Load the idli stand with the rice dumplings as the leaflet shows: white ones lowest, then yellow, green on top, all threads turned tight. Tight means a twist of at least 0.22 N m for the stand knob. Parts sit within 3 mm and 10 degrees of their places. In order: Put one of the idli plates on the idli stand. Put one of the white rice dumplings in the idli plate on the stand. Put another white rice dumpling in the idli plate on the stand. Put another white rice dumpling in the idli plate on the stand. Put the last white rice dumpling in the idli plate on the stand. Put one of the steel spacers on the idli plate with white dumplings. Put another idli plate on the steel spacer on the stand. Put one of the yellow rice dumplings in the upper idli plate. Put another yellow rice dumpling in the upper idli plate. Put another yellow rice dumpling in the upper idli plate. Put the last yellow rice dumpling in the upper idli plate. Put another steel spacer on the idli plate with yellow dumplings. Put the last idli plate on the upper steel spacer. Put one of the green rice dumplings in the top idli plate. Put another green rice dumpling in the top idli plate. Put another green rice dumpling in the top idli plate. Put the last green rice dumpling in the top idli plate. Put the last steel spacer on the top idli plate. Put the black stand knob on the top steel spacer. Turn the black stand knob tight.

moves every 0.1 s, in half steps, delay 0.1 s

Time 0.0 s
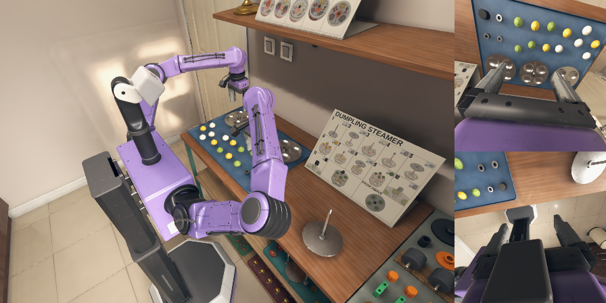C541 R514645406500600500555500417094e508615326 L501645495500600500445500583094e417595485

hold
B499500497
B497500490
B493500480
B489500470
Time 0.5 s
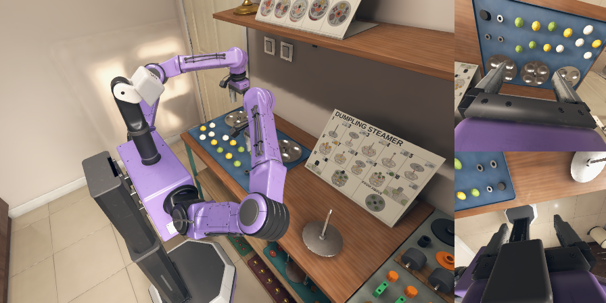C541 R514645404500600500554500416094e507615325 L502645493500600500446501584094e418595485

L499498494 B486500460
R498498496 B483501451
R499500497 B481501443
R499500497 B478501437
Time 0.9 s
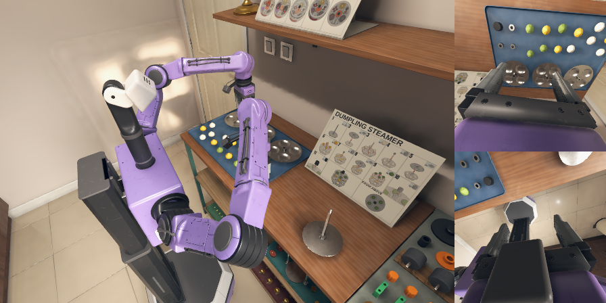C541 R508645388500600500543500410094e493615312 L507645477500600500457500590094e422595480

L499498497 B476502431
R497498498 B474502424
B472502421
B471502419
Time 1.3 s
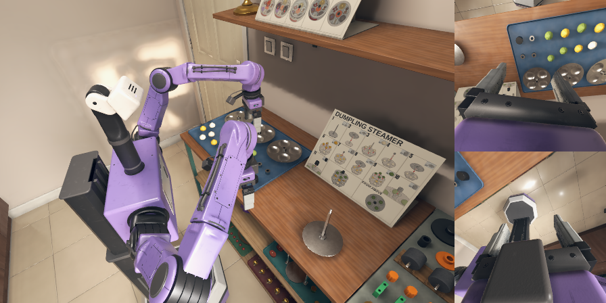C541 R495645362500600500523500403094e465615292 L512645450500600500477500597094e430595471

B471502417
L499500502 B471502416
B471502417
B472502419
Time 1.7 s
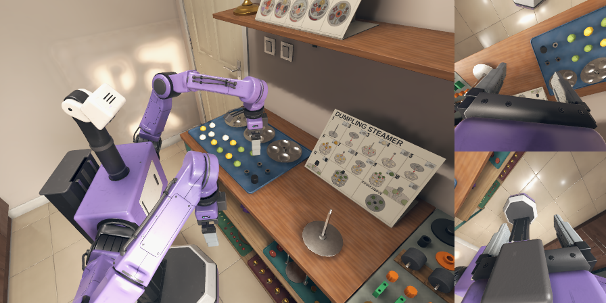C541 R472645337500600500499500400094e427615276 L510645418500600500501500600094e435595458

B473502423
B474502427
B476502433
B479502440
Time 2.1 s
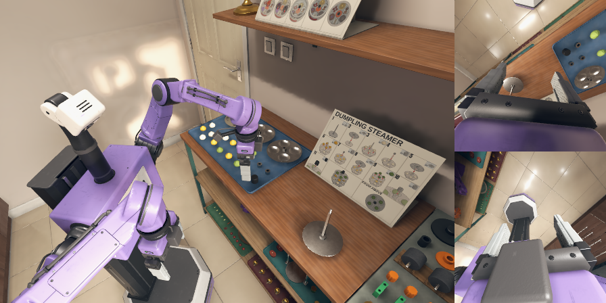C541 R446645319500600500477500403094e388615269 L502645389500600500523500597094e438595445

B482501448
B484501457
R503500502 L503502502 B487501465
L502500504 B491501474
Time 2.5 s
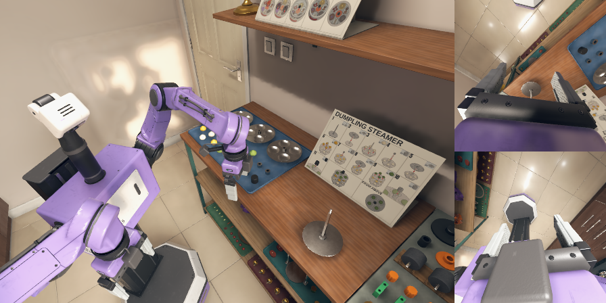C541 R428645311500600500463500407094e361615270 L493645372500600500537500593094e438595436

R503500502 B495501484
hold
L505502503 B505501497
B514500494
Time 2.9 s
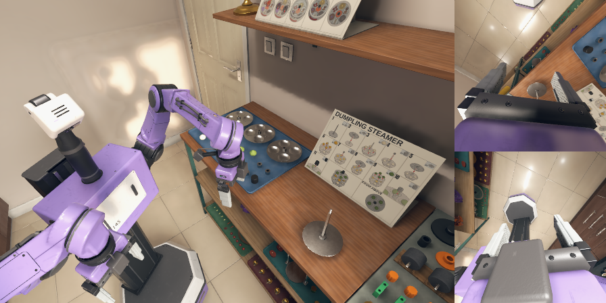C541 R423645309500600500459500409094e352615272 L490644368500600500541500591094e438595433

B524500488
B533500483
B541500480
L502502497 B549499476
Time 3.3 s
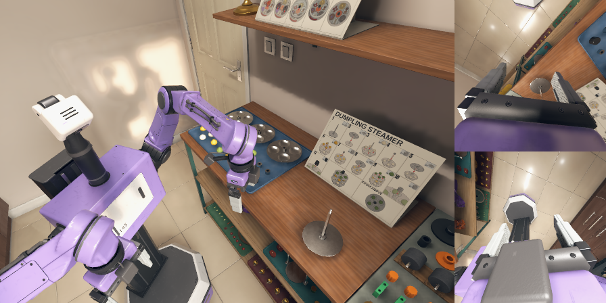C541 R430645303500600500457500410094e358615268 L499644360500600499543500590094e446595428

B555499473
B561498472
L502502497 B566498470
B570498469
